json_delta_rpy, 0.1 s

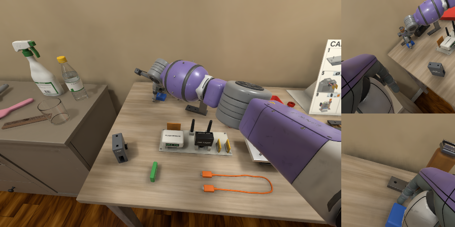R 757 -141 18, 16 21 -97, 81 -59 0, 36, tips 15 11 124, 16 82 125, 6 44 75, -10 40 66. L 389 280 329, 0 0 -100, -77 64 0, 29, tips 15 -16 124, 15 -77 125, 7 -44 74, -10 -40 66. Base. Head -18 43. Camera 183 -26 435, 70 -23 -68, -31 -95 0

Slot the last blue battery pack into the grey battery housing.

{"right": {"grip": 0.30}}
